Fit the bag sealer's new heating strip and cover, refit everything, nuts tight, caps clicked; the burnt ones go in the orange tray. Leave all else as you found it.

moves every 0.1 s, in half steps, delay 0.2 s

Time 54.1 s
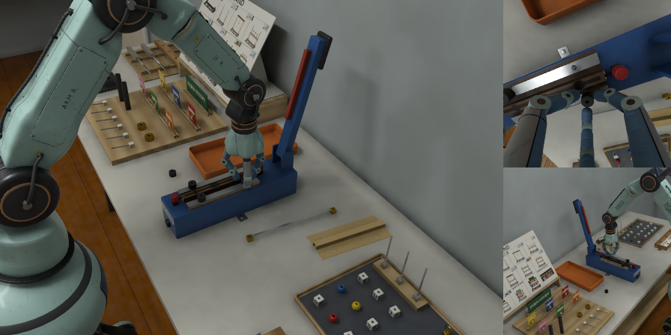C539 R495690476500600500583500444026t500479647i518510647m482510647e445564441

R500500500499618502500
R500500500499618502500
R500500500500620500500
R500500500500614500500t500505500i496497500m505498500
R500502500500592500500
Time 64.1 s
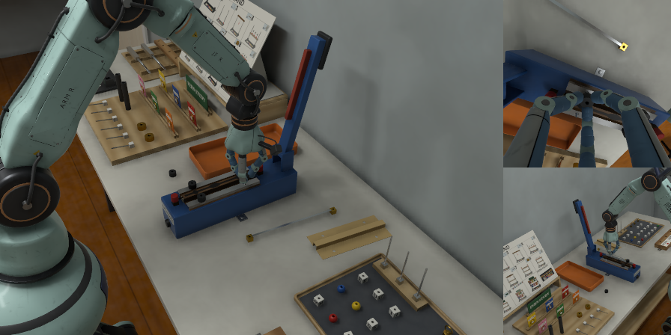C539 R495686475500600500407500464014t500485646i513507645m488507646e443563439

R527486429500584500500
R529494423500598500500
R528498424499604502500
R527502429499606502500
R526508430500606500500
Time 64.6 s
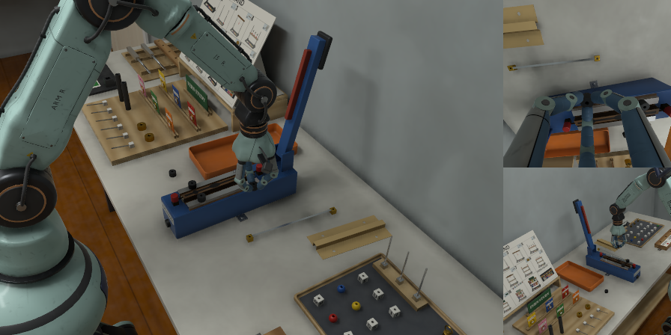C539 R502682457500600500408500539014t500485646i513507645m488507646e443560431

R525520435498606499500
R525530439497606501500
R521546449499606502500
R518560456500608500500
R514572466498604499500
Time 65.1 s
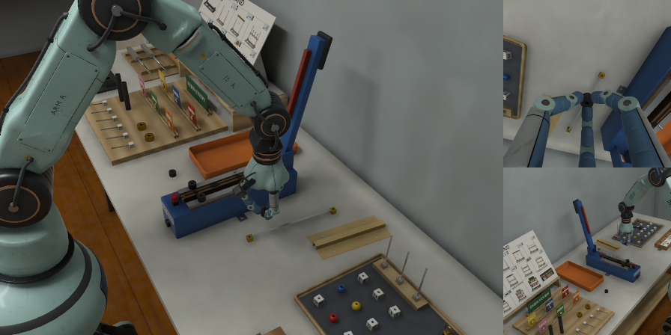C539 R508689440499600500483500599014t500485646i513507645m488507646e450563426

R509578477498598499500
R505572489500576500500
R501560496500552500500
R499544497500526500500
R500530500t500508496i489495494m511492493
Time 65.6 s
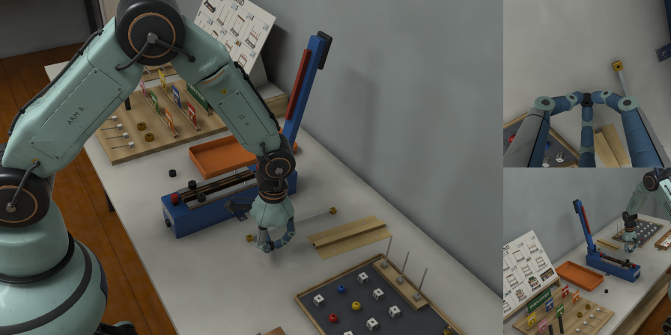C539 R510708435499600500557500582014t500485646i513507645m488507646e462573426

R500514500t500503499i496498498m504497498
R500504500t500499500i501500500m499501500
Rt500497500i503501500m498502500
Rt500496500i504502500m497502500
hold
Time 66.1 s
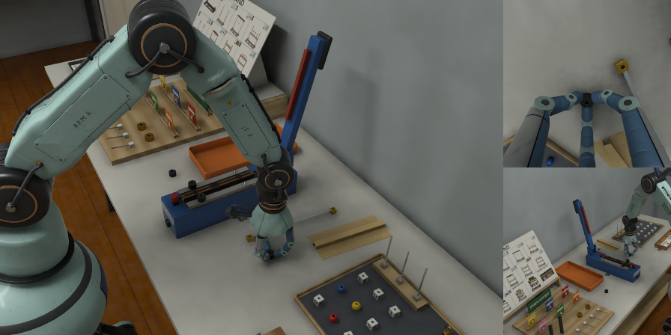C539 R510712434500600500560500580018t500483646i515508646m486508646e464576427

Ri501501500m497502500
Rt500498500i501501501m497501500
Ri501501501
Rm498501500
Ri501501500
hold
Rt500499500
R500498500
R500482500
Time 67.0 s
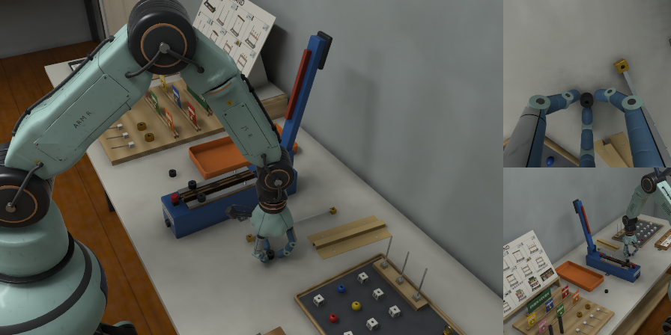C539 R510712434500600500560500580028t500479646i519511646m481511646e464575427

R499460502500506500500
R495436504500528500500
R486416510500552500500
R470408523500578500500t500505499i494496498m506496498
R451412539500596500500t500499500i500499500m500500501
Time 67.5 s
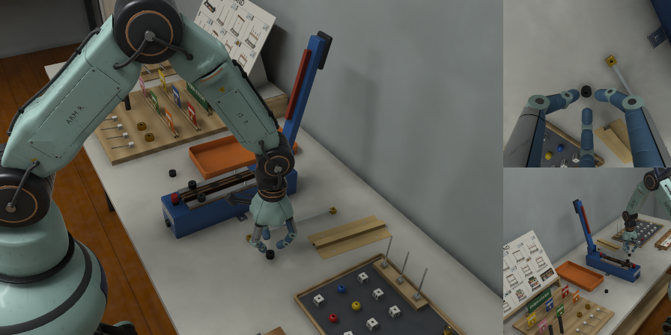C539 R509699435500600500575500566028t500478646i519511646m481511646e456567426

R436430551499604502500t500507497i491495496m508495496
R426452558501608503500t500499501i501501501m499501501
R421474562502610501500i502502501m498501501
R418488563500610500500
R416498566501610503500
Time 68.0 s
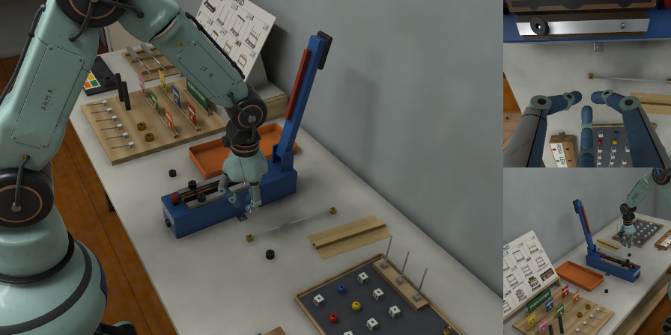C539 R492682449501600500597499477021t500480646i515509645m484509646e437555427

R414502569501610503500
R412506571502604501500
R412510568502594501500
R429520553502570501500
R453528536502546501500
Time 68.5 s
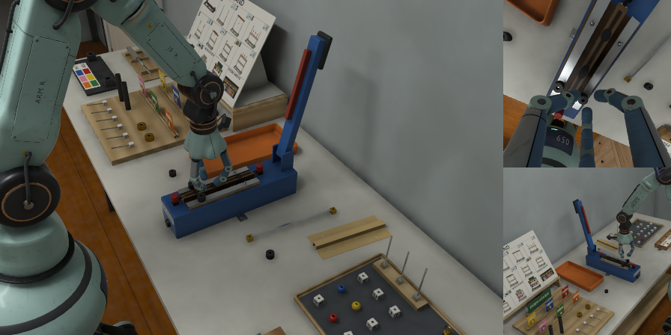C539 R469683468500600500537499407025t500479647i518511646m482510647e427552432

R480534518502522501500
R495532504
R500522500
R500512500500500500500t500505500i497498501m504498500
Ri497498501
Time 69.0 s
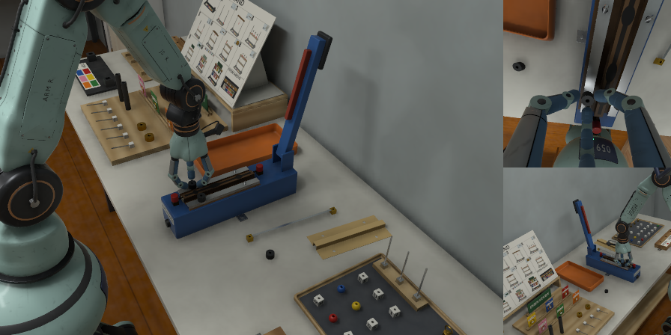C539 R462690473500600500517500401025t500479647i517510646m482510647e430555437

Rt500505500i497498501m505498500
R501502498t500504500i501501500m505497500
Rt500504498i494497497m506497497
Rt500511494i486493492m515492491
Rt500517490i477488486m522488485
Rt500515492i480489488m519489487
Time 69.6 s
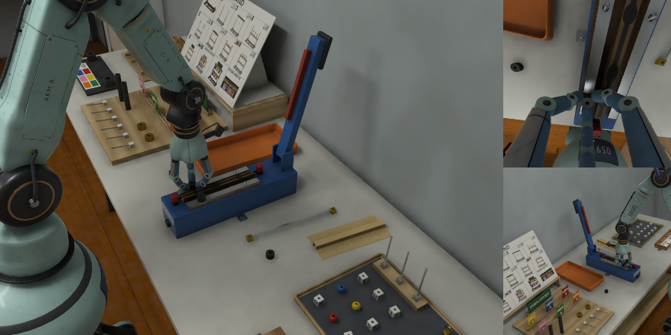C539 R462691473500600500517500401016t500485647i515508646m486508647e430555438

hold
Rm519488487
Rt500515492
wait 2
R500498500500476500500
R500498500500450500500t500516491i480489487m520488486
R500498500500422500500m521488486
R500498500500398500500i480488487
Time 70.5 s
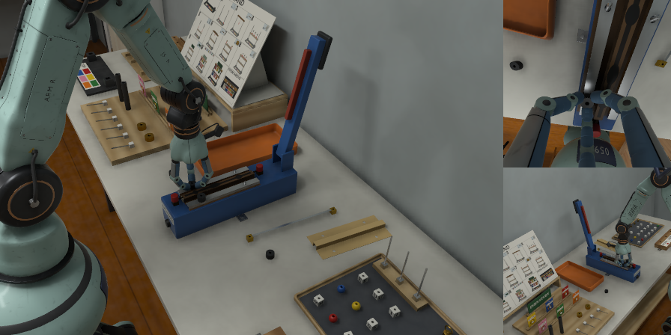C539 R462691473500600500529500404013t500486646i513507645m486507646e430555438

R500498500500388500500t500517490m522489485
R500498500500386500500
R500498500500386500500
R501498498500386500500
R501498498500388500500i482487487m524492485
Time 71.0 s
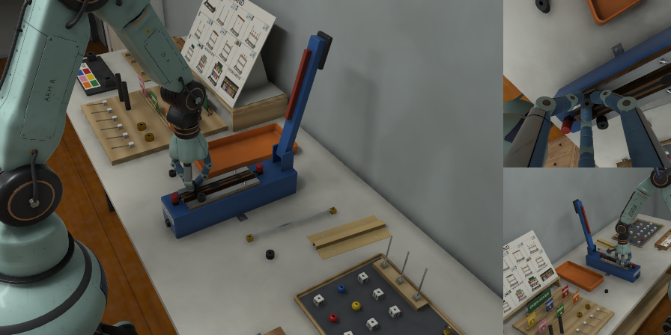C539 R462691473500600500595500469013t500486646i512507645m485505646e430555438

R501498498500386500500
R501498498500386500500
R501500498500386500500
R503498499500384500500
R503498499500386500500
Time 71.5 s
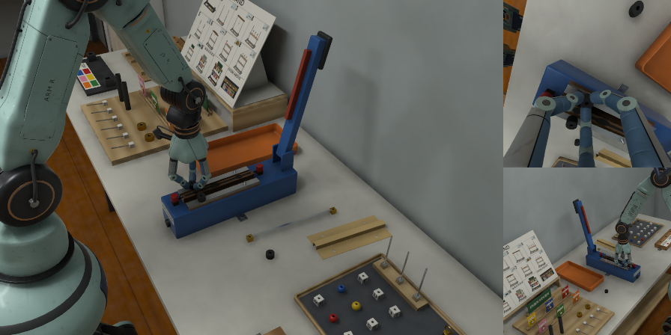C539 R462691473500600500574500567013t500486646i512506645m486506645e430555438

R502498501500386500500
R502498501501388498500
R502498501501386498500
R502498501500384500500
R502498501500386500500
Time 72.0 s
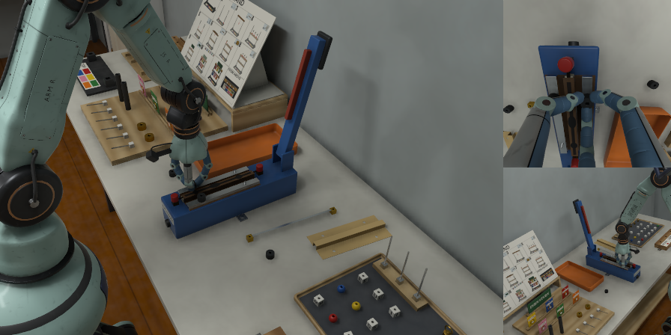C539 R462691472500600500477500597013t500486645i513506645m487507645e430555438

R501498503500386500500
R501498503500386500500
R501498503500386500500
R499498502501386498500
R499498502501390498500t500513493i484492491m517492490
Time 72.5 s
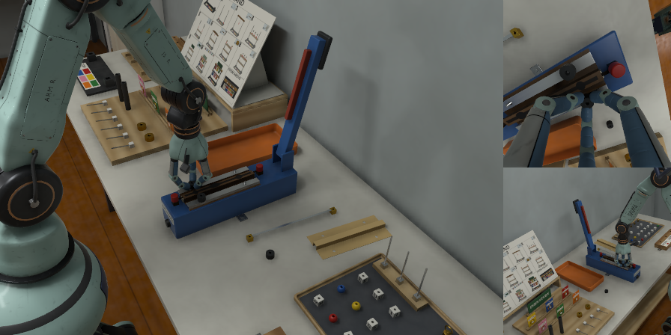C539 R462691472500600499404500528013t500486645i513506645m487507645e430555438

R499498502500408500500t500504498i494497497m506497497
R499498502500438500500t500499500i501500500m499500500
R499496502502488501500t500497500i503501500m497502500
R499494502502536501500t500497500
R500494500500578500500
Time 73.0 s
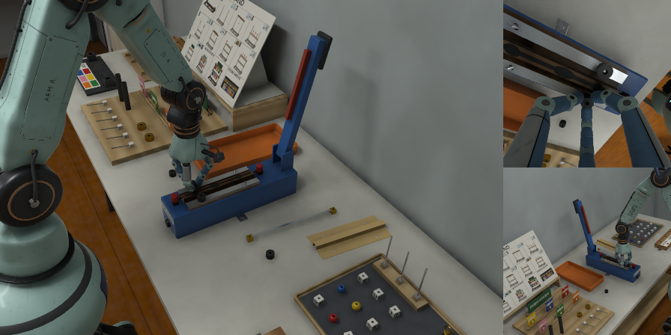C539 R462691473500600500412500452016t500484646i514508646m485508646e430555438

R500498500500604500500
R500500500500612500500t500499500
R500500500500614500500t500498500i501502500m499501500
R500500500500614500500i501502501m499501501
R500500500499612502500i501502501
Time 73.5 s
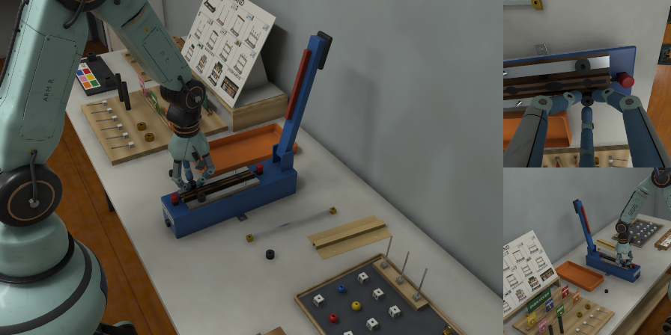C539 R462690473500600500405500532021t500482646i516508646m483509646e429554437

R500500500499614502500t500499501i501501501
R500500500500614500500i501501500
R500500500500612500500
R500500500500614500500t500499500
R500500500500614500500
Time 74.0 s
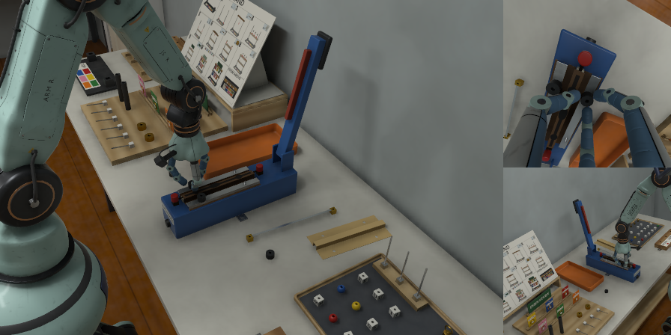C539 R462690473500600500481500598025t500480647i518510646m482510647e429554437

R500500500500612500500
R500500500500612500500
R500500500500614500500
R500500500500616500500
R500500500500614500500
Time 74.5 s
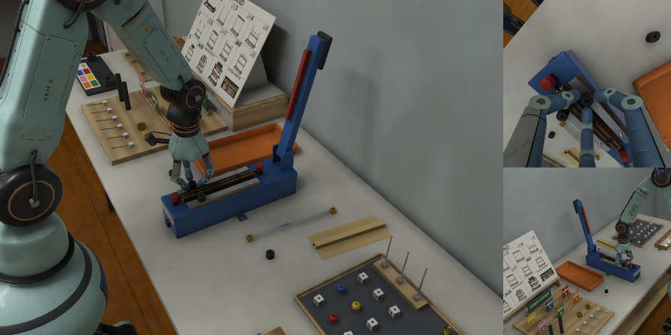C539 R462690473500600500576500564026t500479646i518510646m482510647e429554437

R500500500500614500500m499500500
R500500500500612500500
R500500500500614500500
R500500500500614500500
R500502500500614500500
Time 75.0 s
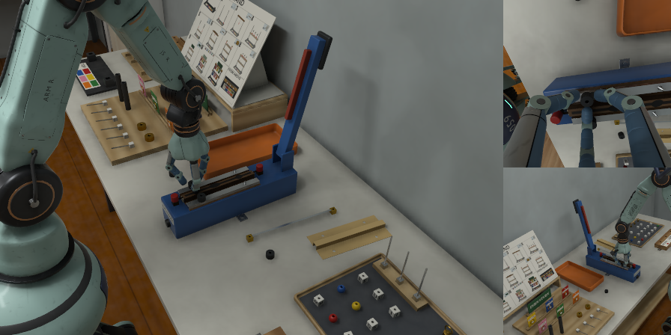C539 R462690473500600500594500465026t500479646i518510646m482510647e429555437

R500502500500610500500t500505500i496498500m505498500
R500504500500590500500
R500504500500564500500t500505500m505498500
R500504500500536500500t500505500i496498500m504497500
Rt500501500i499500500m502498499
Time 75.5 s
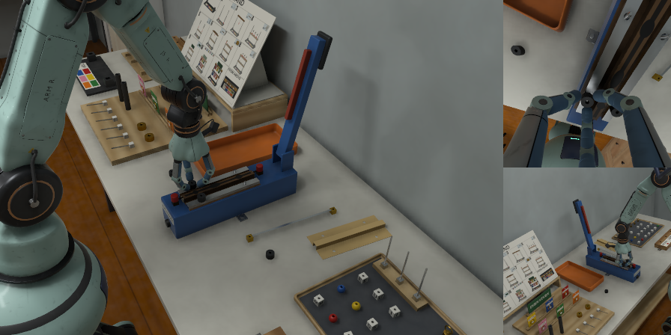C539 R462691473500600500527500404019t500483647i515509646m485509647e430555438

Rt500506497i493496496m508494495
Rt500511494i486492492m515490491
R500500500500496500500t500512493i485491491m516490490
R500500500501476498500t500510495i487493493m514491492
R500500500501452498500t500509495i488493493m513492492
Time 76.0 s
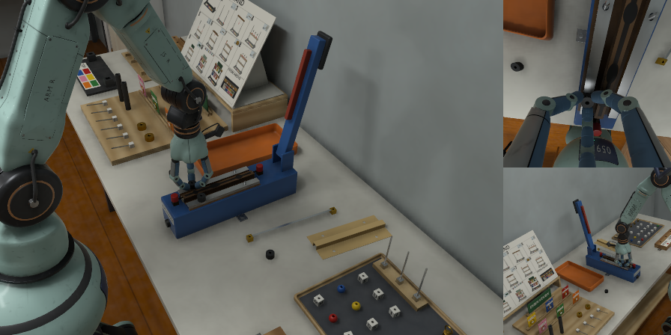C539 R462691473500600500517500401014t500485646i513508646m487508646e430555438

R500498500500422500500t500508496i489493494m513493493
R502498501500398500500i490493494m512493493
R502500501500388500500m513493493
R500500500500386500500t500510495i488492493m514492492
R500498500500386500500t500511494i487491492m516492491
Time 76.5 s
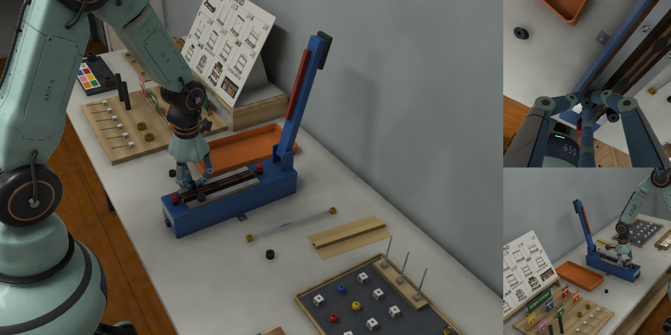C539 R462691473500600500574500432014t500485646i513508646m487508646e430555438

R500500500500386500500t500512494
R500500500500388500500t500510495i488492493m515494492
R500500500500386500500t500507496i492494495m511496494
R500500500500386500500t500509496i490493494m513495494
R499500502500386500500t500510495i488492493m514494493
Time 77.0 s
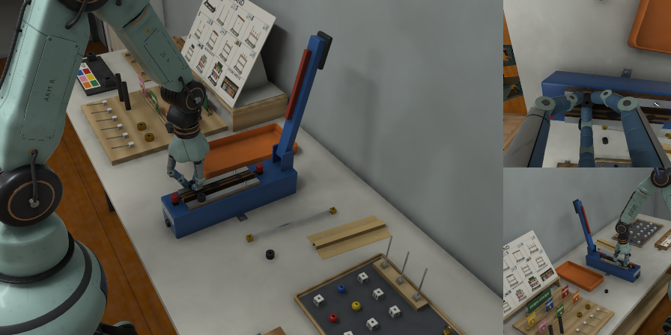C539 R462691472500600500595500531014t500485646i513508646m487507646e430555438

R499498502500386500500t500512494i487491492m516492491
R500498500500386500500
R500500500500386500500
R500498500500386500500
R500498500500386500500
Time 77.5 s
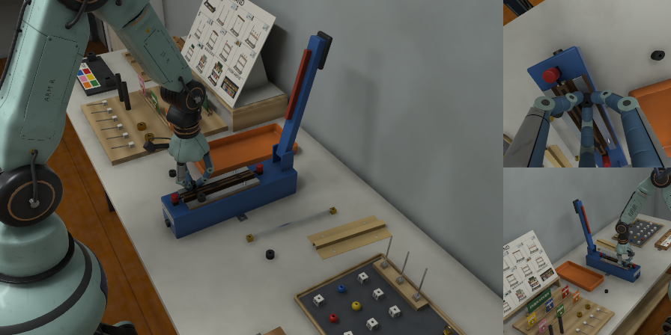C539 R462691473500600500519500598014t500485646i513507645m487508646e430555438

R500500500500386500500
R500498500500386500500
R500498500500388500500
R500500500500386500500
R500498500500386500500
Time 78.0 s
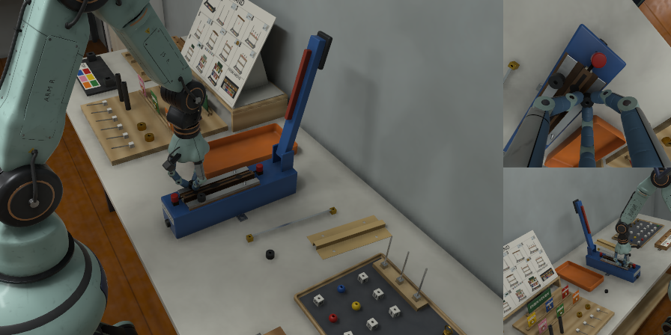C539 R462691473500600500424500565014t500485646i513507645m487508646e430555438

R500498500500386500500
R500500500500390500500t500509496i490493494m511494494
R500498500500410500500t500503499i496498498m504498498
R500498500501438498500t500499500i501500500m499501500
R500496500501488498500t500497500i503501500m497502500
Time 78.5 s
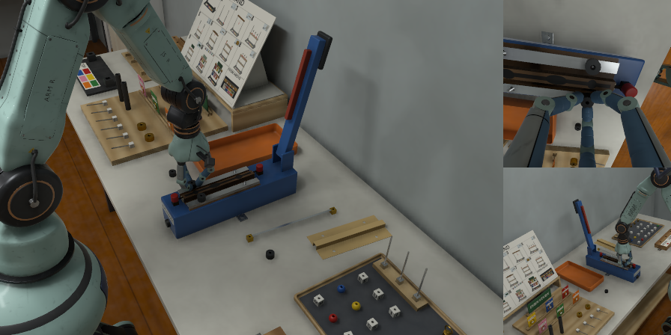C539 R462691473500600500405500468014t500485646i513507645m487508646e430555438

R500494500500536500500t500497500i503501500
R500496500500576500500
R500500500500602500500m498501500
R500500500500612500500t500498500i501501500
R500500500500614500500m498501500
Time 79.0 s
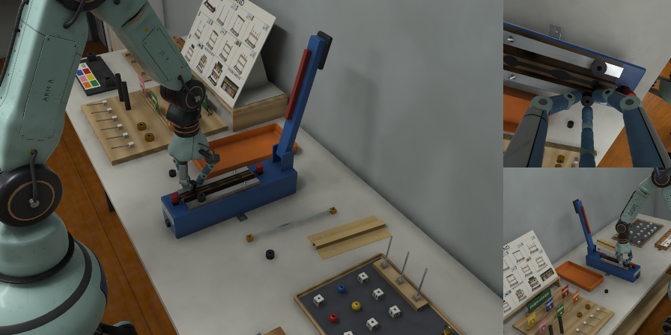C539 R462690473500600500401500489021t500482646i516509646m484510646e429554437

R500500500500614500500i501501501
R500500500499614502500
R500500500501614503500t500499501
R500500500500614500500
R500500500500614500500
